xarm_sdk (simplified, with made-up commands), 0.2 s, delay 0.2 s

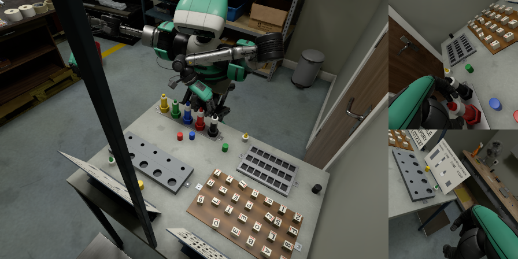R 549 -308 1062, 0 0 -100, 90 43 0, 17, tips 15 24 124, 15 69 125, 6 43 74, -10 40 66, -22 39 60. L 425 143 968, 0 0 -100, 3 -100 0, 36, tips 15 -22 124, 24 -73 125, 6 -72 125, -10 -40 66, -21 -39 60. Base. Camera 1084 399 1639, -61 -26 -75, -43 90 3
right.set_servo_cartesian([549.1, -308.4, 1061.9, 179.9, -0.1, 115.3])
right.set_gripper_position(149)
right.move_thumb(15.1, 24.5, 124.5)
right.move_index(15.5, 69.2, 125.4)
right.move_middle(6.1, 43.5, 74.3)
right.move_ring(-10.2, 40.1, 65.8)
right.move_little(-21.7, 38.7, 59.7)
left.set_servo_cartesian([425.5, 142.7, 968.0, -179.7, -0.3, 1.6])
left.set_gripper_position(315)
left.move_thumb(14.7, -21.9, 124.2)
left.move_index(24.0, -72.6, 125.2)
left.move_middle(6.3, -72.2, 125.3)
left.move_ring(-9.9, -40.2, 65.6)
left.move_little(-21.2, -38.9, 59.8)
base.move(0.0, 0.0, 0.0)

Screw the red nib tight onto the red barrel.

right.set_servo_cartesian([548.8, -308.2, 1062.2, 179.9, -0.1, 115.3])
right.set_gripper_position(151)
right.move_thumb(15.2, 24.2, 124.5)
right.move_index(15.4, 69.0, 125.3)
right.move_middle(6.4, 43.6, 74.6)
right.move_ring(-10.3, 40.3, 65.4)
right.move_little(-21.4, 38.7, 59.7)
left.set_servo_cartesian([425.9, 142.5, 968.5, -180.2, -0.3, -0.7])
left.set_gripper_position(182)
left.move_thumb(14.8, -29.4, 124.2)
left.move_index(24.1, -63.2, 125.3)
left.move_middle(6.3, -63.5, 125.4)
left.move_ring(-10.0, -40.2, 65.2)
left.move_little(-20.9, -38.8, 59.8)
base.move(0.3, 0.2, 0.0)
